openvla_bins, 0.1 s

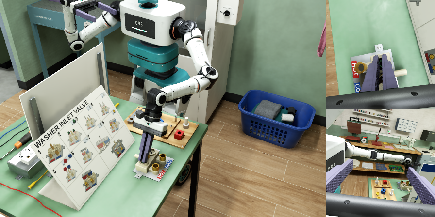R -284 -448 1565, 80 44 -40, -58 45 -68, 128. L -81 201 1313, -22 95 22, -87 -29 40, 7. Base. Camera 992, 0 -81 -59

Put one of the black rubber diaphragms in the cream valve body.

128 128 128 128 128 128 255 128 126 127 128 128 128 12 128 128 128
